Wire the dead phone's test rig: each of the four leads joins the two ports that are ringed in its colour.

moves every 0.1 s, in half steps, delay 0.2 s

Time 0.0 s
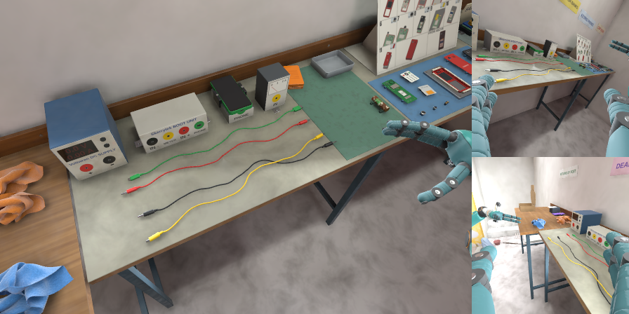C555 R581610322401507490489493599126t500425646i512574647m488574647e657674304 L465637252535507593590470468126t500575645i512426647m488426647e475671139

hold
Re520490491
Re550474476
Re567462467
Re567454464
R500498500e563450466
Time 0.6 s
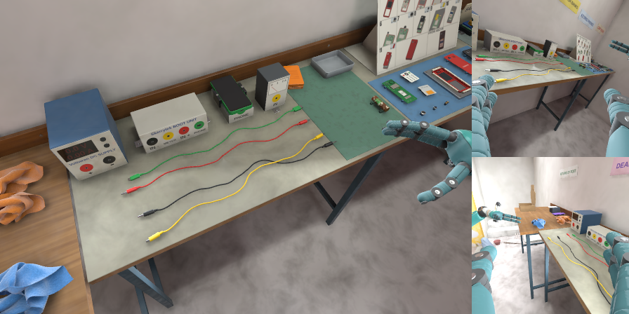C555 R581610322401508489489493599126t500425646i512574647m488574647e666669300 L465638252535507593590470468126t500575645i512426647m488426647e475671139

Re557448466
Re552448469
Re546446469
Re542444471
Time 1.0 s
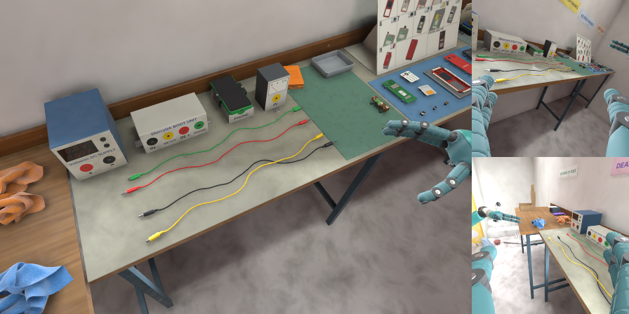C555 R581610322401507489489493599126t500425646i512574647m488574647e679658293 L465638252535507593590470468126t500575645i512426647m488426647e475671139

R500498500e536442474
Re532442475
Re522456480
hold
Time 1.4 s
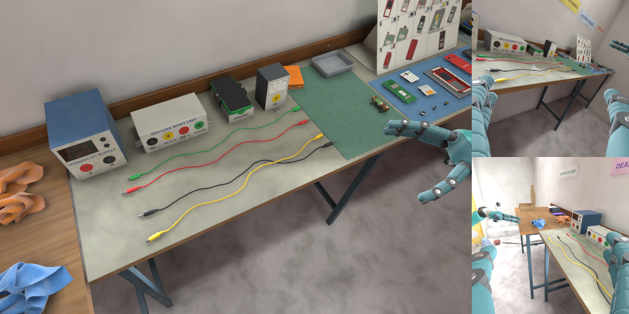C555 R581610322401507489489493599126t500425646i512574647m488574647e685649288 L465638252535507593590470468126t500575645i512426647m488426647e475671139

hold
hold
hold
B501500500
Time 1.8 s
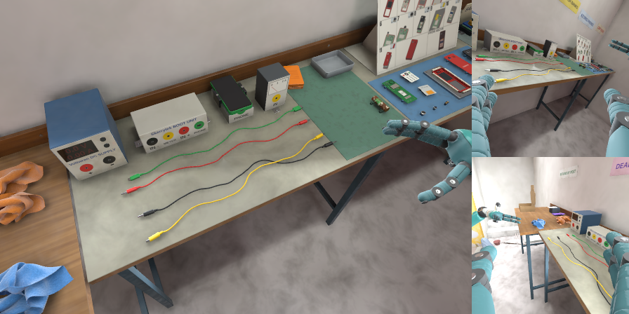C555 R581610322401507489489493599126t500425646i512574647m488574647e688643286 L465638252535507593590470468126t500575645i512426647m488426647e475671139

B508499502
B520497504
R497502506500500500500 B534495506
B545494508
B554493510
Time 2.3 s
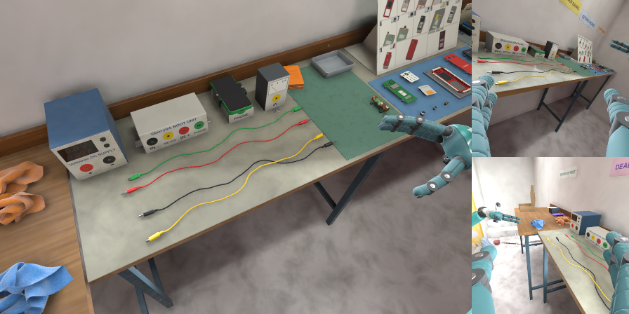C555 R578610326401507489488493599126t500425646i512574647m488574647e686643290 L463637256534506594590470469126t500575645i512426647m488426647e474671142

B559492512
B561492512
B560493512
B556493511
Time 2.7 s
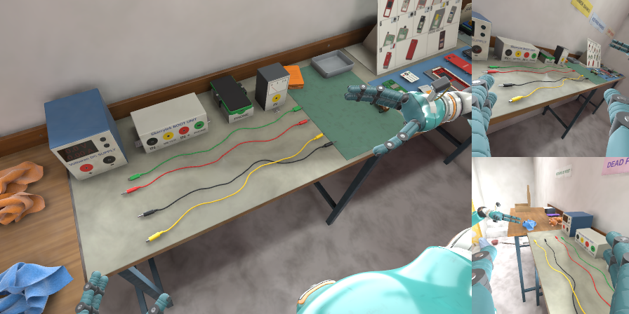C555 R564610353401507485485493599126t500425646i512574647m488574647e673643322 L452637278531507595591470472126t500575645i512426647m488426647e467671166

B548494509
B537495507
B525496505
B512498502
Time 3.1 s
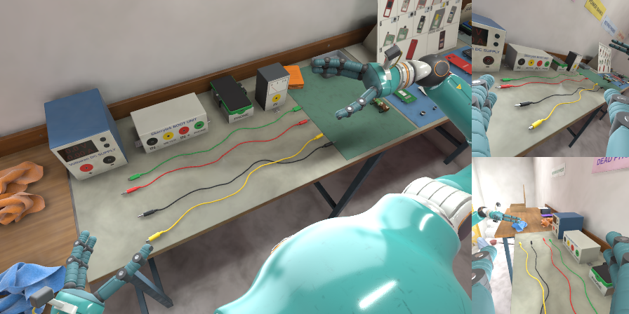C555 R553610372402507483482493598126t500425646i512574647m488574647e664643341 L443638294529507596592469475126t500575645i512426647m488426647e461671180

hold
hold
hold
hold
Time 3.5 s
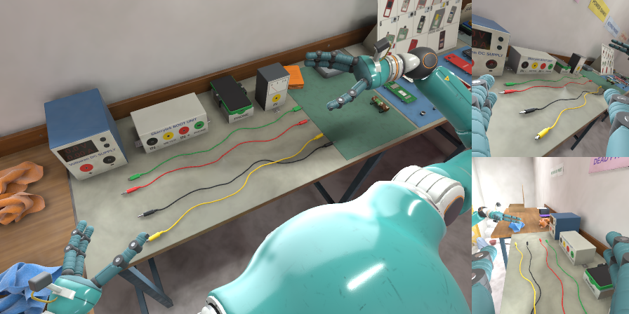C555 R551610376402507482481493598126t500425646i512574647m488574647e661643348 L441637298528507596592470475126t500575645i512426647m488426647e459671186

hold
hold
hold
hold
hold
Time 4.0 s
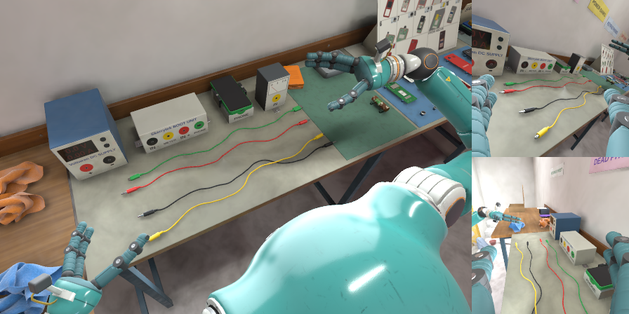C555 R551610376402507482482493598126t500425646i512574647m488574647e661643348 L441637298528507596592470475126t500575645i512426647m488426647e459671186

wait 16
R494500506490500502500t500506500i500494500m500494500 L496496513501502493500t500494500i500506500m500506500
R486500512477500503500t500512500i500488500m500488500 L491490527501506484500t500488500i500512500m500512500
R476502522463502504500t500511500i500489500m500489500 L487484546502512474500t500489500i500512500m500512500
R470504529451502505500t500509499i500490499m500490499 L485478563501516465500t500490500i500511500m500511500
R463508533435504507500t500507500i500489500m500489500 L489474581496518455500t500493500i500511500m500511500
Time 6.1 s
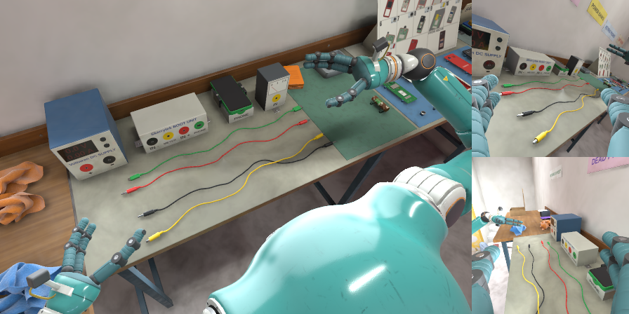C555 R549610377402504481482504598113t500434646i512564647m488564647e660642350 L440636302531504595589463472114t500566646i512435647m488435647e452671190

R458510535425504506500t500506500i500489500m500489500e491480521 L495476595490520446500t500494500i500511500m500511500
R460510536422504503500t500506500i500488500m500488500 L505480599482520441500t500495500i500511500m500511500
R460510536421504502500t500507500i500489497m500489497 L515482597474518440500t500494499i500511497m500511497e413446569
R463510533421504502500t500507499i500489492m500489492 L526488591469516437500t500493500i500511493m500511493e425440564
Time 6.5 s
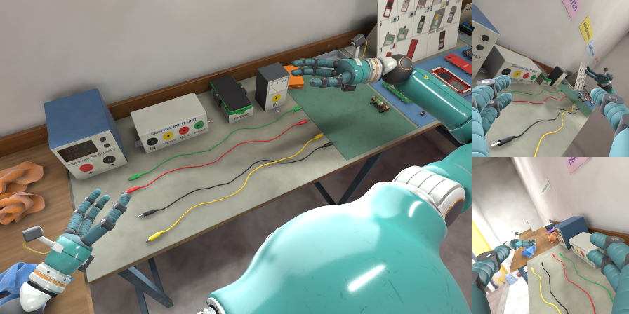C555 R542611384402492484483544588094t500442646i512553647m488553647e658640353 L439631317543495590569437464094t500558646i512447647m488447647e436668201

R464510532421504502500t500508500i500487486m500487486 L533492584464514436500t500492500i500512487m500512487e438442562
R464508532419504501500t500509497i500488487m500488487 L537496574462512433500t500491498i500512487m500512487e449444559
R465506533419506501500t500509494i500489492m500489492 L538498567459510433500t500491494i500511491m500511491
R468504533421506502500t500509491i500490497m500490497 L540498557457508432500t500491491i500510496m500510496
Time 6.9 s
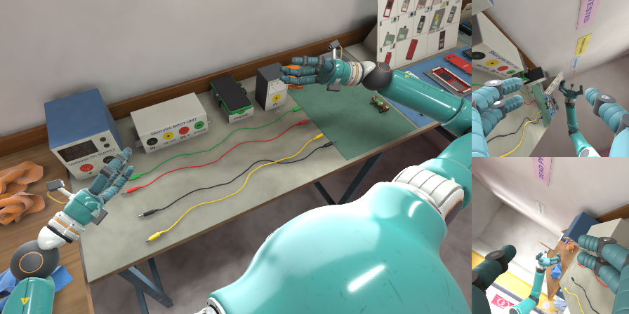C555 R534613392401485494484586548069t500450645i512537639m488537639e656635359 L444628337552493585528407475071t500550646i512462640m488462640e420656216

R471502533422508503500t500513487i500494499m500494499 L538498547456504430500t500490488i500509499m500509499
R474502533421510502500t500511489i500494499m500494499 L535498539456500430500t500489489i500506499m500506499
R474502533421510502500t500508494i500495500m500495500 L531496535456498430500t500491493i500505500m500505500
R477502533422512503500t500505498i500495500m500495500 L525496529459496430500t500493497i500504500m500504500
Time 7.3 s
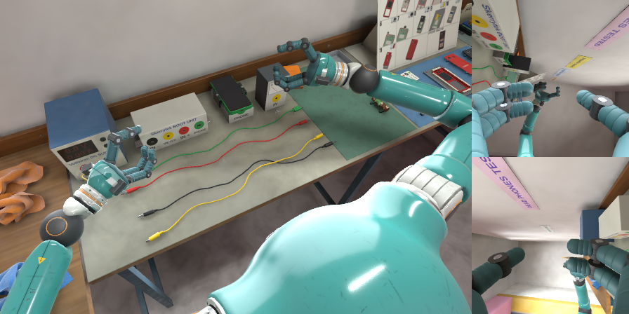C555 R526614400402485511483597484040t500467633i512524631m488524631e651630365 L453628351552493585470405510042t500535634i512476631m488476631e411642229

R481504532422514503500t500505500i500497500m500497500 L519496526459492430500t500494499
R482506527422516503500t500506500 L513494524459488430500t500495500
R484508526422516503500t500504499i500499499m500499499 L509494522459486430500i500501499m500501499
R489510523422518503500t500507498i500496498m500496498e485484516 L502498521460482432500t500494498i500504498m500504498
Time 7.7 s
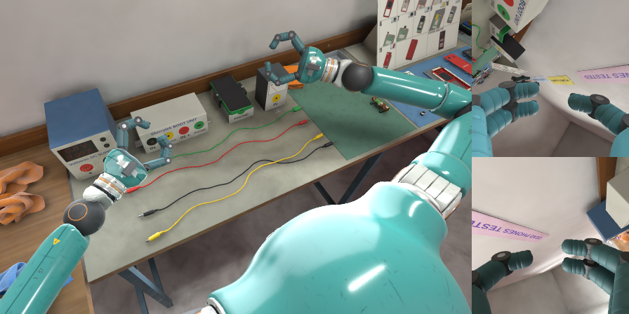C555 R521616408404494527477572434028t500474629i512519631m488519631e648626369 L457627357544494590427440532028t500526629i512481631m488481631e408634235

R492512520424520502500t500501500i500499500m500499500e481486517 L496502518459478433500t500499500i500501500m500501500
R495516511424522499500t500504499i500497499m500497499e483488517 L489506514459476436500t500496498i500503499m500503499
R497518506424522499500t500500501i500502501m500502501 L483512512457472437500t500499501i500498501m500498501
R501520499424524499500 L479514508455468440500
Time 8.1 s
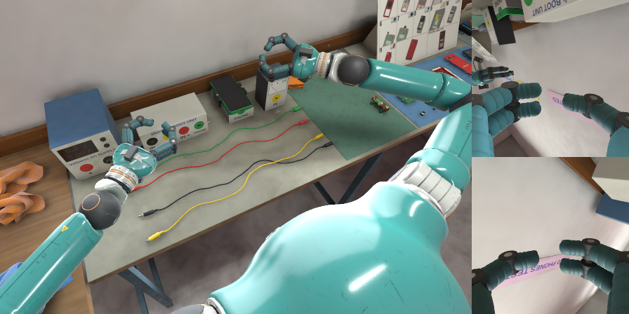C555 R519618413408509539466530411020t500480628i512517630m488517630e645623372 L457627361531501595406488531021t500521628i512483630m488483630e407629238

R507524493424528496500 L476518502453466445500e498472523
R512526484426530493500 L473522494451462447500
R515528478428530492500 L470526485449460449500
R519528474428532489500 L470526477449458452500
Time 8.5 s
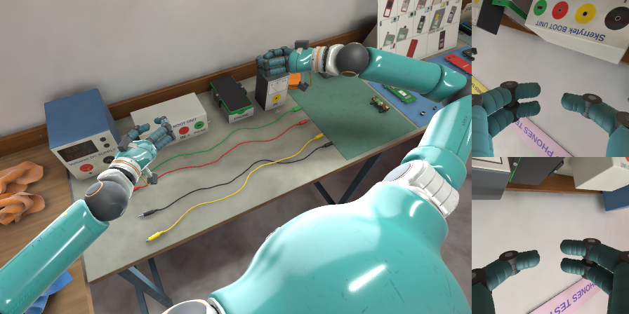C555 R520623413417535543449480417022t500480629i512519630m488519630e640621376 L452631363513523596407538503022t500520629i512482630m488482630e406622243

R525530471430536486500 L472526471447458455500
R529532467433540483500 L476524464445458456500
R533532465436542480500 L479522461447456457500
R539532468439546477500 L481520459445456459500
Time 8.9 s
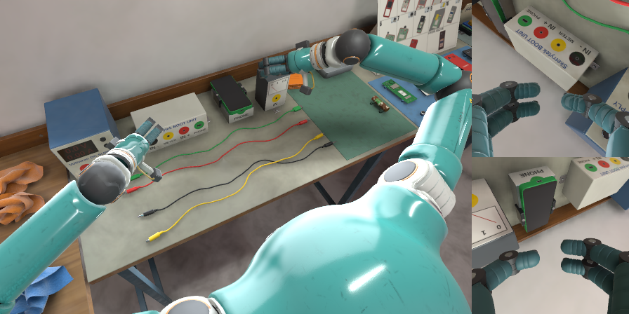C555 R525630407431562537428448453022t500480629i512519630m488519630e636618379 L445637358498555583433561458022t500520629i512481630m488481630e406617248

R540534472443550476500 L481522462445454459500
R540538478447554474500 L481526468445450462500
R541544483451558473500 L481532474445448467500
R538548492460562473500 L481540482448446476500
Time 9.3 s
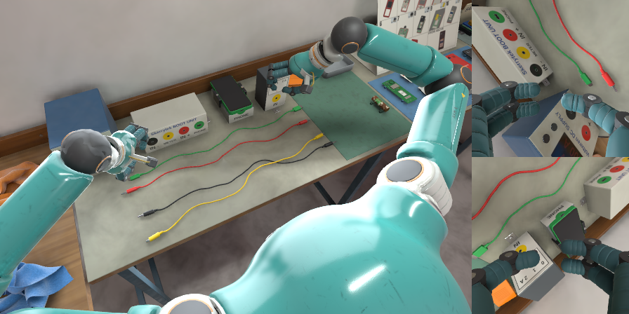C555 R533638400453585523413451505022t500480629i512519630m488519630e630616383 L441642348498584554473551419022t500520629i512481631m488481631e406615255

R535554501465564473500 L480548489453444483500
R531562505470566474500 L481548493462450491500
R527566509475564477500 L484544496469460498500
R523562511485554481500 L489534500477470501500
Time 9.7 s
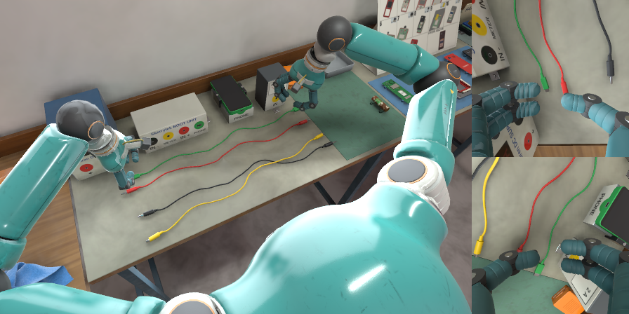C555 R544650397482598508424481562022t500480629i512519630m488519630e623619387 L436652343502599515524514404022t500520629i512481631m488481631e407618270

R520554511490544485500 L492524500484480502500
R513540507494532489500 L496514499493490502500
R509528505497522492500
R504514501
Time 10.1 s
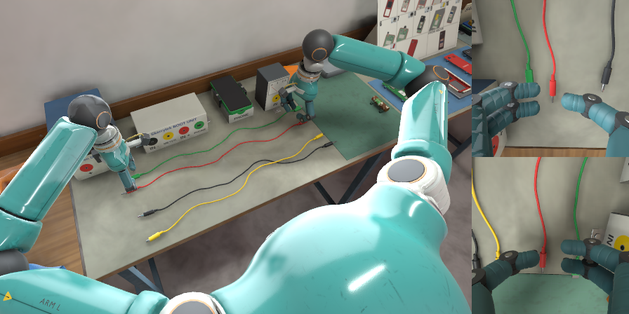C555 R548661399497600501449497586022t500480629i512519630m488519630e622622388 L434658342500600501542500409022t500520629i512481631m488481631e408619275

R501504501500502500500
R500500500
hold
hold
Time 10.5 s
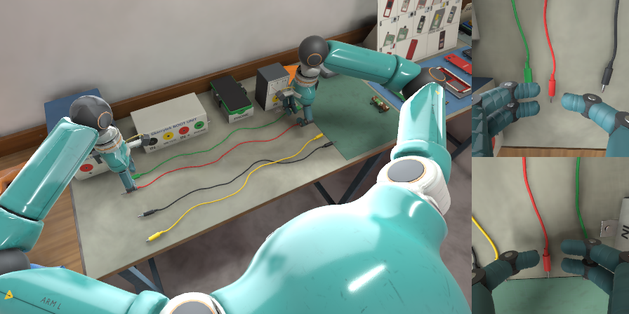C555 R550665400500600500458500591022t500480629i512519630m488519630e621623388 L434659342500600500543500410022t500520629i512481631m488481631e408620275

R507502501 L501506499
R514506502 L500516497500498500500
R524512504 L498528493500496500500
R528516505 L500536492500496500500e495508485
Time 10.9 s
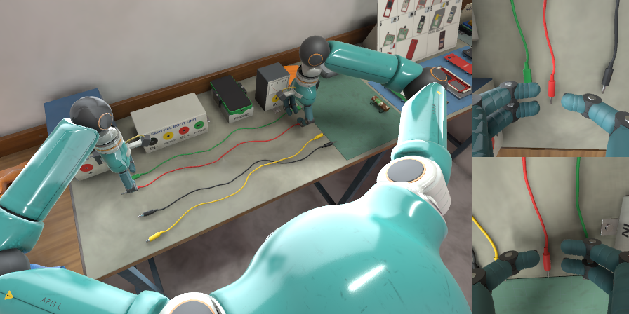C555 R551666400500600500457500591022t500480629i512519630m488519630e623623387 L434661342500600500543500410022t500520629i512481631m488481631e408620274

R524522504500498500500 L501540493
R516528501 L500538497500498500500
R507524501 L500530500
R501518501 L500520500
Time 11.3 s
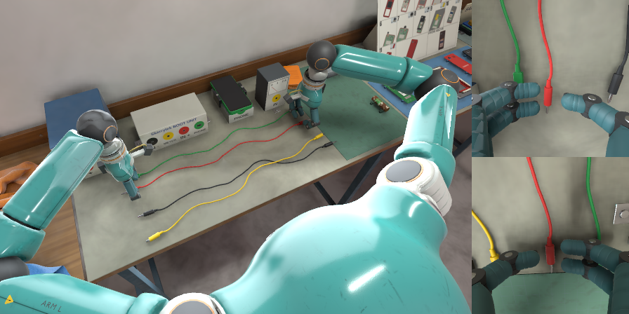C555 R556670400500600500457500590022t500480629i512519630m488519630e628622384 L434669340500600500545500411022t500520629i512481631m488481631e408623272

R501510501 L500510500
R500506500 L500506500
hold
hold
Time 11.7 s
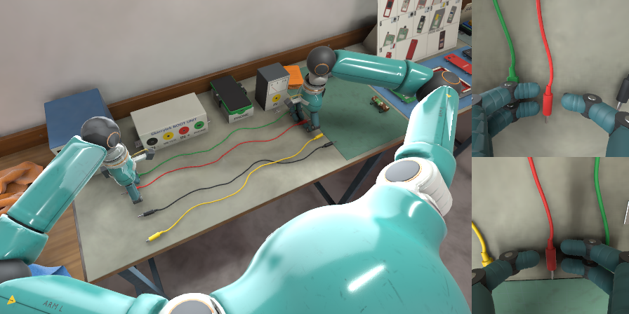C555 R557673401500600500457500590022t500480629i512519630m488519630e629623384 L434672340500600500546500411022t500520629i512481631m488481631e408624272

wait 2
R500502500 L500504500
R500506500 L500506500
R500508500 L500506500
L500506500
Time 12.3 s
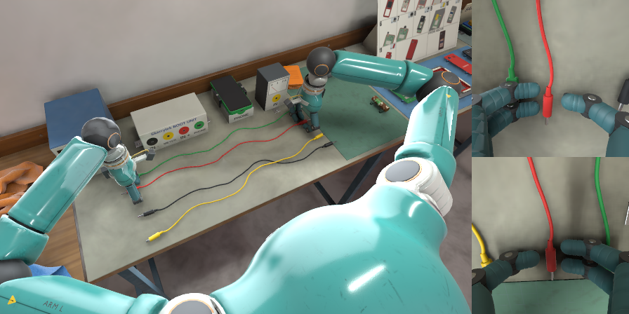C555 R556674401500600500457500590022t500480629i512519630m488519630e629623384 L434672340500600500546500411022t500520629i512481630m488481631e408624272

R500508500 L500506500
Rt500500501 Li500499501
R500506500
Rm500500501
hold
Li500498502
hold
Rt500500502
L500500500500500500500
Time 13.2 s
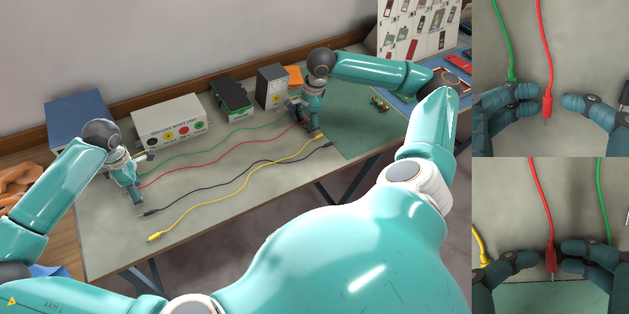C555 R556674400500600500457500590022t500480629i512519630m488519630e629623384 L434672340500600501546501411022t500520629i512481630m488481631e408625271

L500496497499500499500
Rm500500501 L501496493
Rt500499501 L505498489i500500499
L508502488i500501499
L504506493
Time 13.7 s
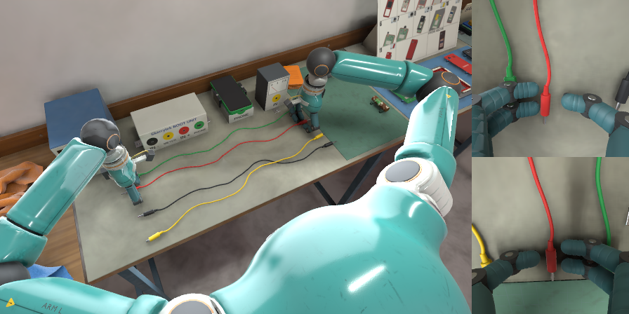C555 R556674400500600500457500590022t500480629i512519630m488519630e629623384 L434672339500600500546500411023t500520629i512480632m488481631e407624270

Rm500501501 L500506497
L500506500
L500506503
hold
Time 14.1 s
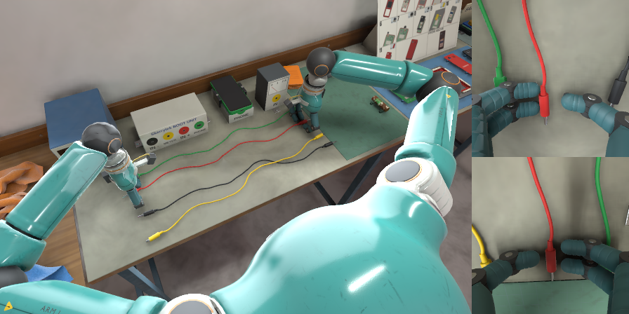C555 R556674401500600500457500590022t500480629i512519630m488519630e629623384 L435672338500600500546500411023t500520629i512481631m488481631e407624269

hold
R499506499t500503501i500496500m500496501 L501504501t500496500i500504500m500503500
R497504500t500504500i500495500m500495500 L503504503t500495500i500505500m500504500
R497504500t500504500i500495500m500495500
Rt500504500i500495500m500495500 L501502501t500497501i500505501m500504501
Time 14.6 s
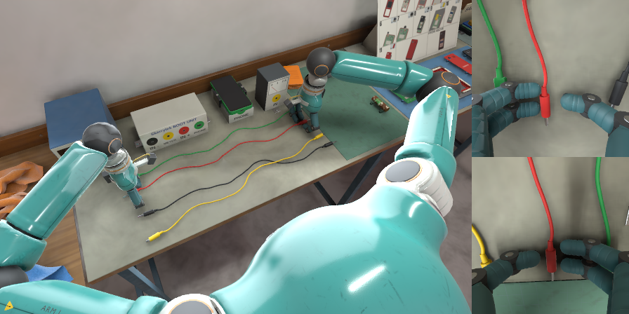C555 R556674400500600500457500590017t500482629i512516631m488516631e629623384 L435673338500600500546500411017t500518629i512484630m488484630e407625270

Ri500495500m500495500 Lt500497501i500504501m500504501
Rt500503500i500495500m500495500 Li500505500m500504500
Rt500503500i500495500m500495500 L500504500t500496500i500505500m500505500
Rt500499500i500495500m500501500 Lt500496500i500505500m500505500
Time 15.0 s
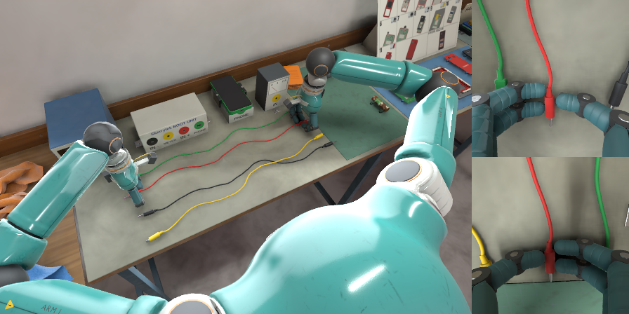C555 R556674400500600500457500590009t500486629i512511630m488511630e628623384 L435672338500600500546500411010t500514630i512488631m488487631e407625270

Rt500499500i500500499m500499500 Lt500500499i500501500m500501500
Rt500507496i500495497m500494497 Lt500493495i500507496m500506496
Rt500514491i500490493m500488493 Lt500485490i500513492m500512493
Rt500518487i500486491m500485491 Lt500481486i500516489m500516490
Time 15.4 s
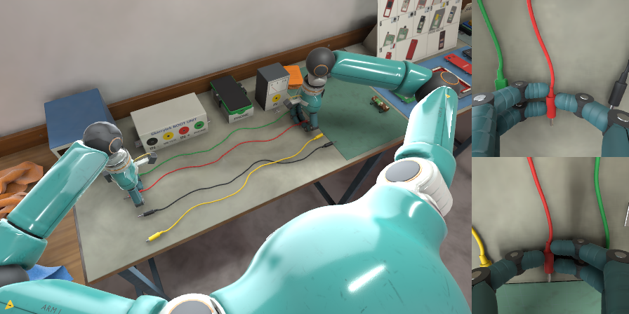C555 R556674401500600500457500590006t500486629i512508630m488509630e628623384 L435673338500600500546500411005t500513629i512491631m488490630e407625270

Rt500518488i500485491m500485491 Lt500482488i500515490m500515491
Rt500517489
Li500515491m500515491
Rm500484491
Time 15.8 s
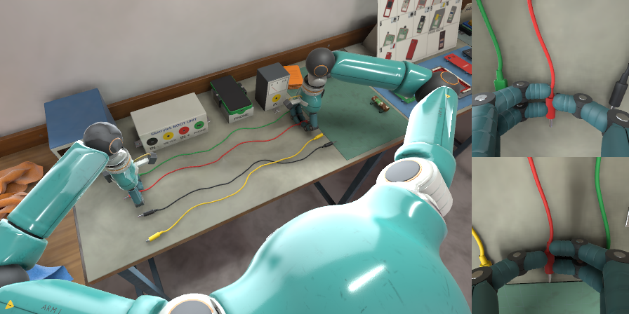C555 R556674400500600500457500590002t500488628i512507629m488509629e628623384 L435673338500600500546500411002t500511628i512493630m488491630e407625270

Rt500517488
hold
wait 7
R500492500500490500500
R497482497500478500500
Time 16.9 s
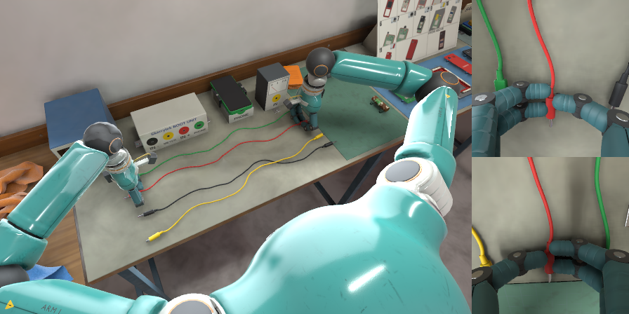C555 R556674400500600500457500590002t500489628i512507629m488508630e628623384 L435673338500600500546500411002t500511628i512493630m488491630e407625270

R484474493500470500500
R469470489500466500500
R447476483500464500500
R429484473500464500500e431510531
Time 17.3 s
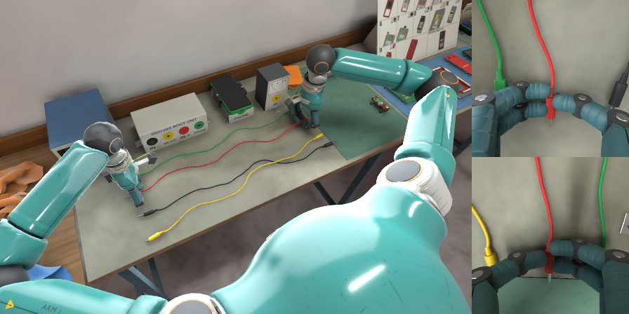C555 R554670399500600500442500581002t500488628i512507629m488508630e625624386 L435673338500600500546500411002t500511628i512493630m488491630e407625270

R419490470500464500500e424502530
R414492465500464500500e416496528
R411496465500464500500e411494523
R410498464499464501500e411488518
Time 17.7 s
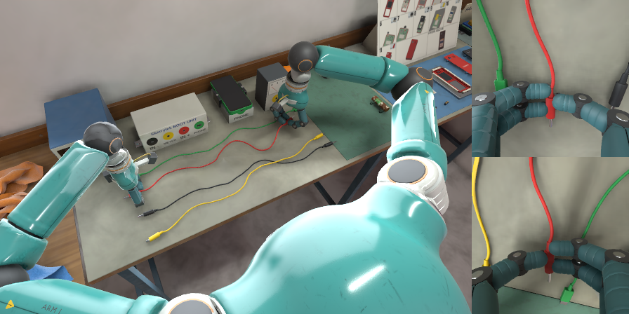C555 R538666394500600500422500562002t500488628i512507629m488508630e609625393 L435673338500600500546500411002t500511628i512493630m488491630e407624270

R413498464499464501500e414484512
R413498464500464500500e410494508
R413498464500464500500e407504502
R413498464499464501500e412492497
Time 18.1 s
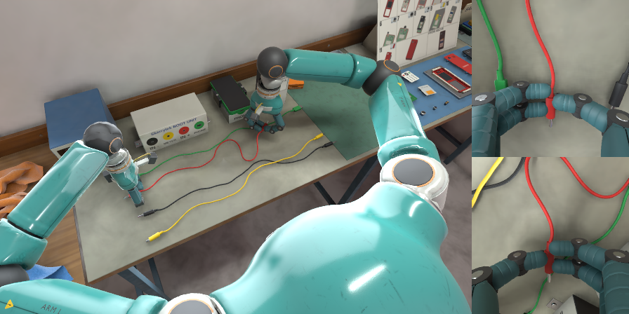C555 R519666386500600499408501539002t500488628i512507629m488508630e589623396 L435673338500600500546500411002t500511628i512493630m488491630e407625270

R413498464499464501500e415478491
R411496465501462501500e412484485
R413496467501464501500e412494480
R413498467499464501500e414498474
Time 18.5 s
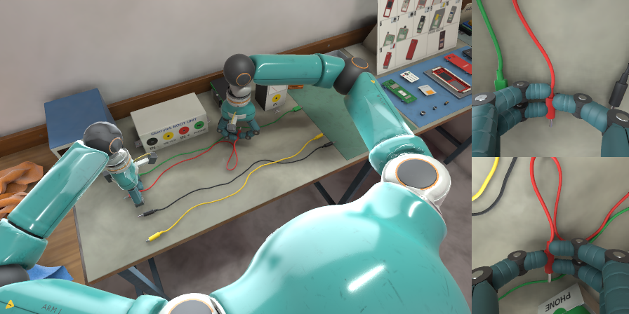C555 R502665379501600498401501516002t500488628i512507629m488508630e574621395 L435673338500600500546500411002t500511628i512493630m488491630e407625270

R414496471499464501500
R422498475501464501500
R435498485501464501500
R446498496500464503500
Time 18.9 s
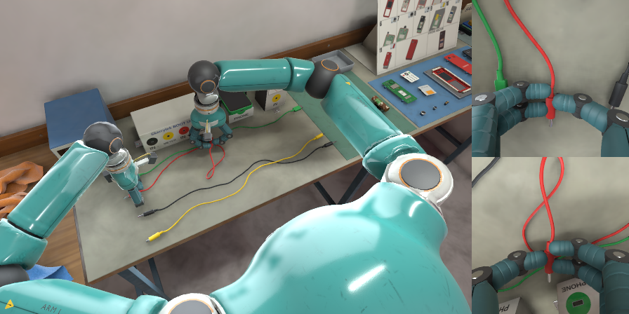C555 R483664373501600498401501488002t500488628i512507629m488508630e554619389 L435673338500600500546500411002t500511628i512493630m488491630e407624270

R462498505499468501500
R478498512500476500500
R490498510501486501500
hold
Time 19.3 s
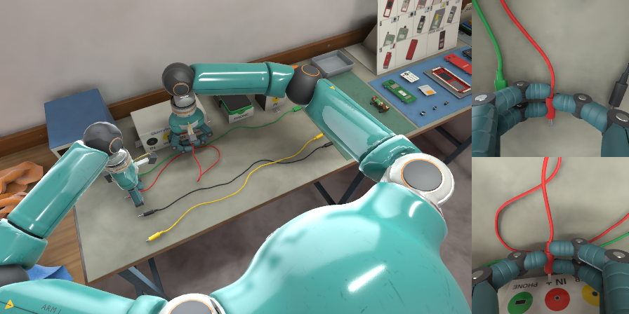C555 R471664371501600498407500463002t500488628i512507629m488508630e543619383 L435673338500600500546500411002t500511628i512493630m488491630e407624270

hold
hold
R500500503
R499500507500498500500
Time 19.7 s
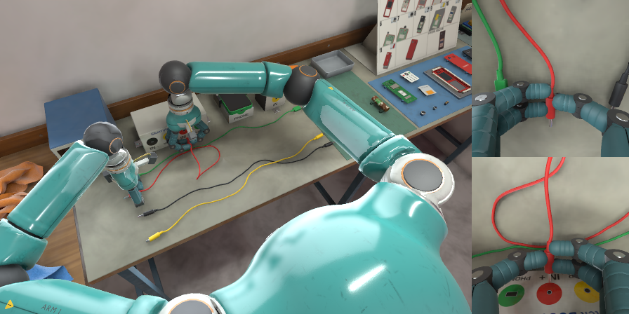C555 R470664372501600499410500457002t500488628i512507629m488508630e542618383 L435673338500600500546500411002t500511628i512493630m488491630e407624270

R497500511
R497500511500498500500
R497500511500496500500
R496500510
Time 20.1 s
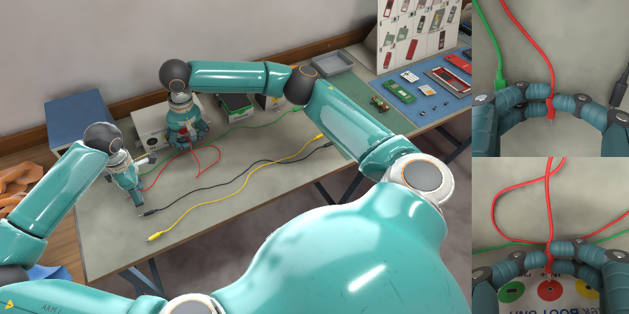C555 R470664374501600498410500456002t500488628i512507629m488508630e542618383 L435673338500600500546500411002t500511628i512493630m488491630e407624270

R496500510500498500500
R495500511
R493500510
R493500510
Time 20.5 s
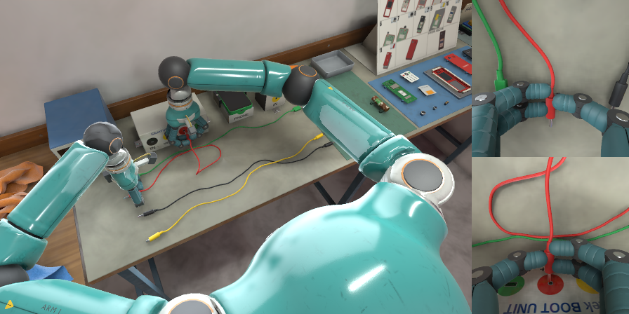C555 R469664376501600498411500454002t500488628i512507629m488508630e542618382 L435673338500600500546500411002t500511628i512493630m488491630e407624270

R495500511
R496500513
R495500514
R495500514
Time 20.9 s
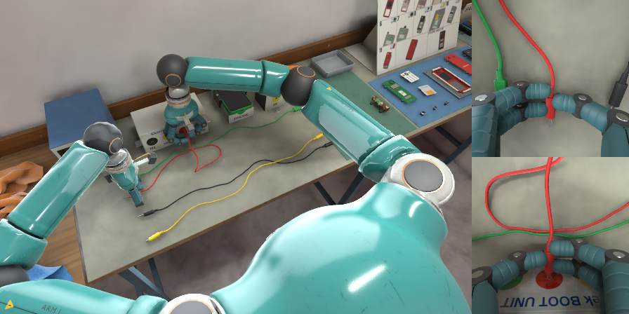C555 R468664378501600498411500454002t500488628i512507629m488508630e541618382 L435673338500600500546500411002t500511628i512493630m488491630e407624270

R495500514
R493500516
R493500519
R492500520t500519487i500485491m500484490
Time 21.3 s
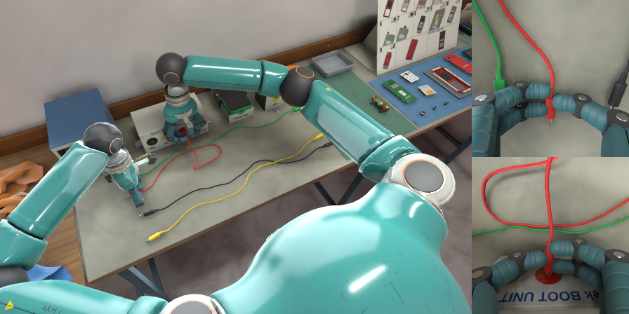C555 R467664379501600498411500454002t500488628i512507629m488508630e540618381 L435673338500600500546500411002t500511628i512493630m488491630e407625270

R495500514
R495500514
hold
hold
R493500516
R493500519
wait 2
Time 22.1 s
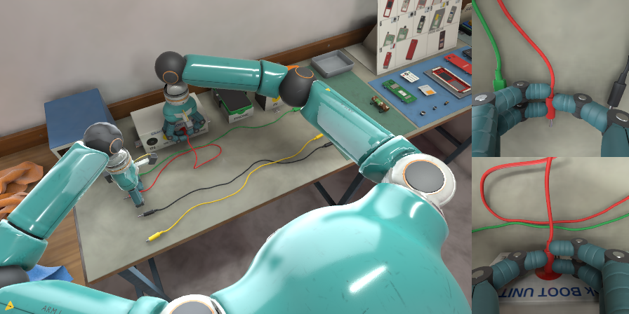C555 R467663380501600498412500453002t500488629i512507630m488508630e539618381 L436673338500600500546500411002t500511628i512493630m488491630e407625270

R497500509
R501500499
R503500497
hold
hold
